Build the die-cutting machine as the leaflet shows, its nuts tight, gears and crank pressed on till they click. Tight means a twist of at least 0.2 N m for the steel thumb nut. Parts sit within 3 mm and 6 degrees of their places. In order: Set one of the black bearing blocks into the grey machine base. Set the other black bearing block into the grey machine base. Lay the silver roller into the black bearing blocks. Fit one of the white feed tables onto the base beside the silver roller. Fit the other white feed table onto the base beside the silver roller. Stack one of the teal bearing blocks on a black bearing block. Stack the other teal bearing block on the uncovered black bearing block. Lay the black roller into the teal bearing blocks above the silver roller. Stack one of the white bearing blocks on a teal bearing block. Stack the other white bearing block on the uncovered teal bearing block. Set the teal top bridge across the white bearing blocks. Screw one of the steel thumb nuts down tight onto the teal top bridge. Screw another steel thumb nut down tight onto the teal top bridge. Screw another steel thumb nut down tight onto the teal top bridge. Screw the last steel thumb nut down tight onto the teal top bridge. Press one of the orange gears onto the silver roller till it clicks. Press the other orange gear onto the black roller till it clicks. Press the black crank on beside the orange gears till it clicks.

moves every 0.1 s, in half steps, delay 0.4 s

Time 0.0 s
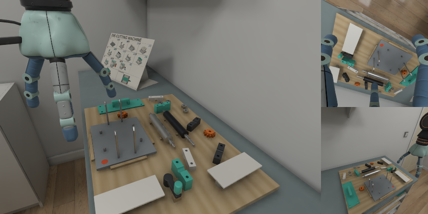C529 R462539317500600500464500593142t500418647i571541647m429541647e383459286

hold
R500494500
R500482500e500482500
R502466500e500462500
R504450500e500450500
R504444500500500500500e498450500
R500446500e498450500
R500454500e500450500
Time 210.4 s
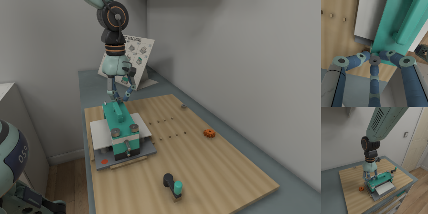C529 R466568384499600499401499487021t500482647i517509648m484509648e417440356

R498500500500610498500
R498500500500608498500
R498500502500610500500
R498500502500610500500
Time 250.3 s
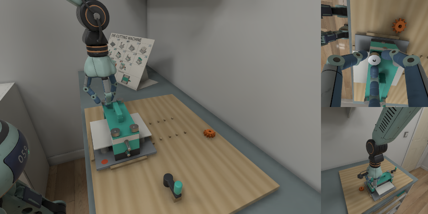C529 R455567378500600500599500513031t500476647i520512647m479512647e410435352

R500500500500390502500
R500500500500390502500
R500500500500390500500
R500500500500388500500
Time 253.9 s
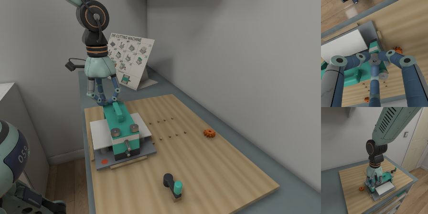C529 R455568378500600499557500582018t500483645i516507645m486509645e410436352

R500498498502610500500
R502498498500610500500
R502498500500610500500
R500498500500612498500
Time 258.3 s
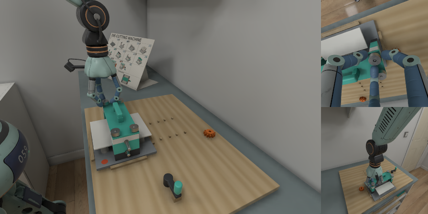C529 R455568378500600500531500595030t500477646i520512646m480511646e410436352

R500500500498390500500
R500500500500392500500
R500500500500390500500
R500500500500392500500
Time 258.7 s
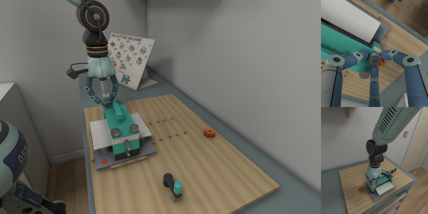C529 R455568378500600500451500587030t500477646i520512646m480511646e410436352

R500500500500388500500
R500500500500396500500
R500500500498436500500
R500500500498478500500
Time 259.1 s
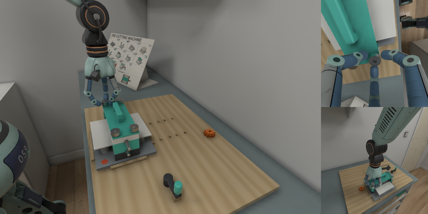C529 R455568378500600499403501524030t500477646i520512646m480511646e410436352

R500500500500496500500
hold
hold
R500500500500504500500t500505500i495497500m504498500
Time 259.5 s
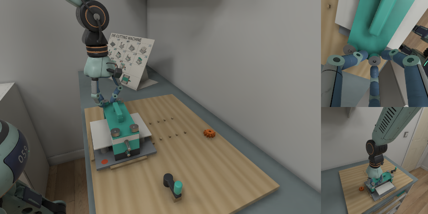C529 R455568378501600499406500465030t500477646i520512646m480511646e410436352

R500500500500508500500t500502500i499499500m501500500
R500500500500518500500t500505498i493496497m507496497
R500500500500532500500t500504500i496498500m503498500
R500500500500564500500
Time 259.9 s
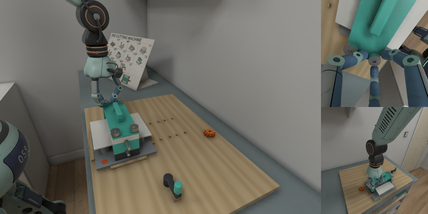C529 R455568378501600499406500465030t500477646i520512646m480511646e410436352

R500500500500594500500t500498500i500501500m499500500
R500500500502608500500t500503498i493496496m506495497
R500500500502610500500t500509495i486493492m513491493
R500500500500610500500t500512494i484492491m516490491
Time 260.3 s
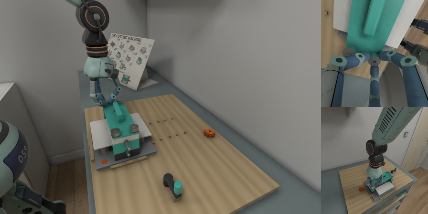C529 R455568378500600499401500484021t500482646i516509646m483510646e410436352

R500500500500608500500m514491492
R500500500500608500500
R502498500500610500500
R502498500500610500500
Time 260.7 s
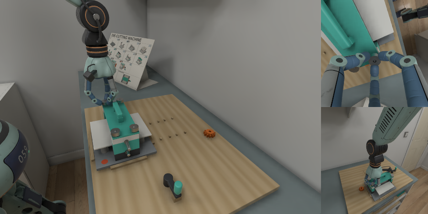C529 R455568378500600500420500560019t500482645i515508645m484509645e410436352

R502500500500610498500
R502500500500610498500
R502498500500610500500
R502498500500612500500
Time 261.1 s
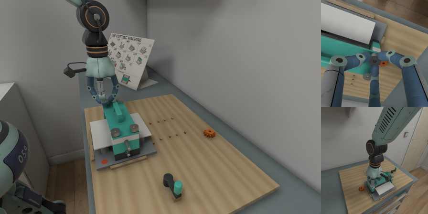C529 R455568378500600499488501599018t500483645i515507645m485509645e410436352

R502500500500610498500
R502500500502610498500
R502498498502610500500i483495491m512491492
R502498498500610500500
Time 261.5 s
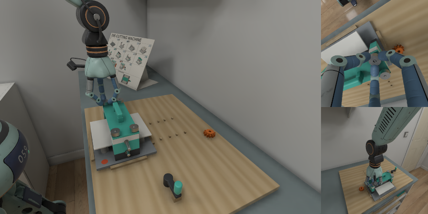C529 R455568378500600499564501576018t500483645i516507645m485509645e410436353

R502500500500612500500
R502498498500610498500
R502498498500610498500
R500500498500610498500
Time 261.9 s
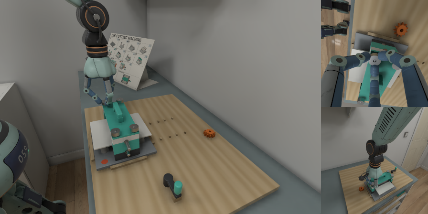C529 R455568378500600499600500505018t500482645i516507645m485509645e410436352

R500498498500610500500i485495492m513493493
R500498498500612500500
R500500498500610498500
R500498498500610498500
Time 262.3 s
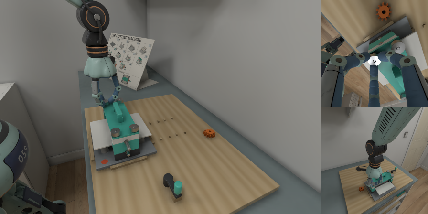C529 R455568378500600499578499438018t500482645i515507645m484508645e410436353

R500498498500612500500
R500498498500612500500
R500498500500602498500
R500498500500564498500
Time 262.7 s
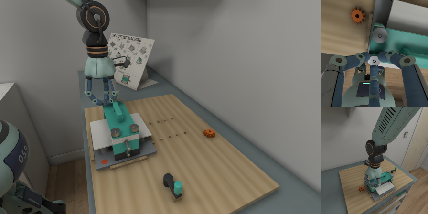C529 R455568378500600499498499400018t500482645i515507645m484508645e410436353

R500498498500524500500
hold
hold
R500498500500494500500t500508497i489495495m511494495
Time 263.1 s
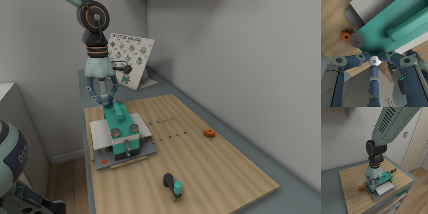C529 R455568378500600499430500429018t500483645i514508645m484508645e410436353

R500498500500490500500t500503499i496498498m504498498
R500498500500482500500t500499500i501500500m499501500
R500500500500468500500t500498500i502501500m498501500
R500500500500438500500
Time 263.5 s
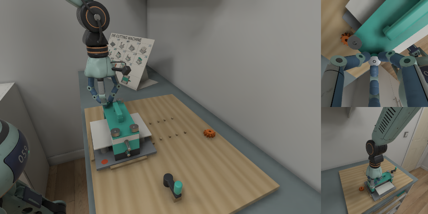C529 R455568378500600499426500433018t500483645i514508645m484508645e410436353

R500500500500408500500
R500500500500392500500
R500500500500390500500m501500500
R500500500500388500500
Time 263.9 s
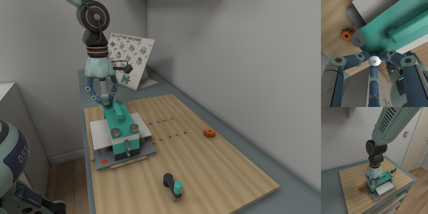C529 R455568378500600499441500419023t500481645i516509645m481509646e410436353

R500500500500390500500
R500500500498390502500
R500500500498392502500
R500500500500388500500
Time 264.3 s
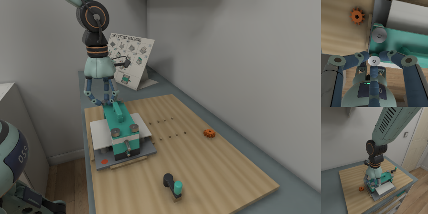C529 R455568378500600500516500401024t500480645i517509645m482509645e410436352

R500500498500390500500
R500500498500390500500
R500500500500390502500
R500500500500388502500t500501499
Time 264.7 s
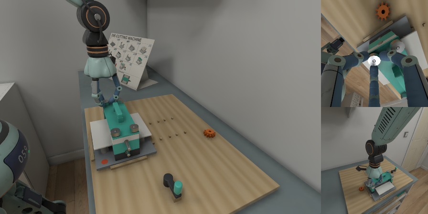C529 R455568378500600499583499445024t500480645i517509645m482509646e410436353

R500500500500390500500
R500500500500392500500
R500500500498390500500i499499499
R500500500498390500500
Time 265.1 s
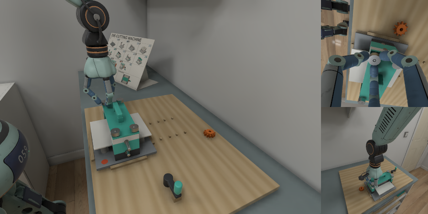C529 R455568378500600500597500524024t500480645i517510645m482509645e410436352

R500500500500388500500
R500500500500390502500
R500500500500392500500i499498500
R500500500500390500500i499498500
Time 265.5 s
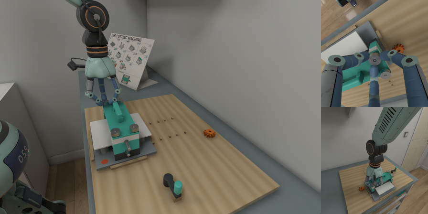C529 R455568378500600499549500587024t500480645i517510645m482509645e410436352

R500500500498388500500
R500500500498390500500
R500500500500390500500
R500500500500390500500i499498499
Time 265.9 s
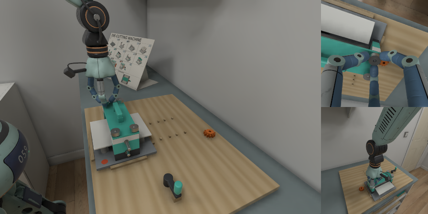C529 R455568378500600500480500598023t500480645i517510645m482509645e410436352

R502500500500388500500
R502500500500390500500
R500500500498398500500i498499499
R500498500498436500500
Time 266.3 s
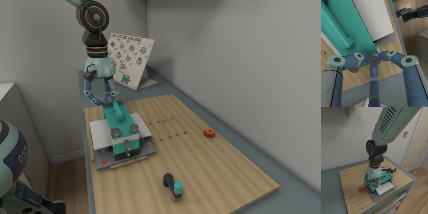C529 R455568378500600500409500542023t500480645i517509645m482509645e410436352

R500498500500478500500
hold
R502500500500500500500
Rt500501502i502501501m503499501
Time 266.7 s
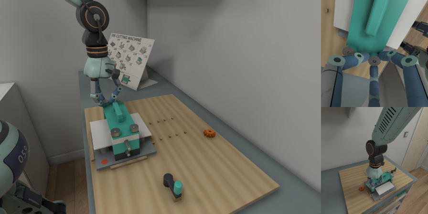C529 R455568378501600499405500468023t500480645i516509645m482509646e410436353

R500500500500504500500t500503502m499501501
R500500500500508500500t500499500i497498499m504498498
R500502500500518500500t500504497i490494496m510495495
R500502500500532500500t500505496i489494495m511494494
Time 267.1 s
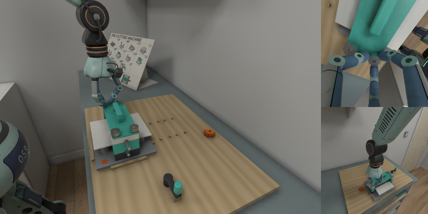C529 R455568378501600499407500464023t500480645i516509645m482510646e410436352

R500500500500564500500t500501499i495497497m506497497
R502500500500594500500t500502499i493497497m506495497
R502500500502608500500t500504498i492497496m508494496
R502500500502610498500t500505498i489496495m510493495
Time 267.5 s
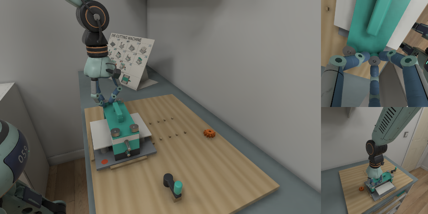C529 R455568378500600499403500474020t500482645i516508645m484510645e410436353

R502500500500610498500t500506497i487495494m511492494
R502498500500610500500t500507497i486494493m513491493
R502498500500610500500t500508496i485493492m513490492
R502500498500610500500
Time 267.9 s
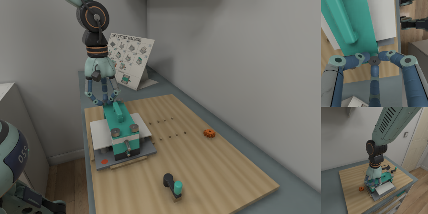C529 R455568378500600499405500532020t500482644i516508645m484510645e410436352

R502500498500610500500
R502498498500610498500t500507497
R502498498500612498500
R500500498502612500500
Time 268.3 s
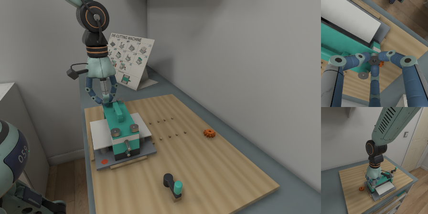C529 R455568378500600499468501595019t500483644i515508645m485509645e410436353

R500500498502610500500
R500498498500610500500
R500498498500610500500
R500500498500610500500
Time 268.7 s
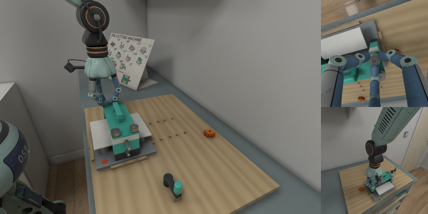C529 R455568378500600499547501588019t500482644i516508645m485509645e410436353

R500500498500610498500
R500498498500610498500
R500498498500612500500
R500500500500610500500t500509496i485495493m512491493
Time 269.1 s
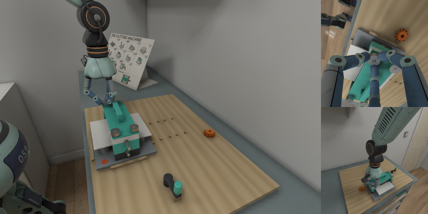C529 R455568378500600499593500535019t500482644i515507645m485509645e411436353

R500500500500610500500
R498498500500610498500
R498498500500608498500
R500500500500610500500
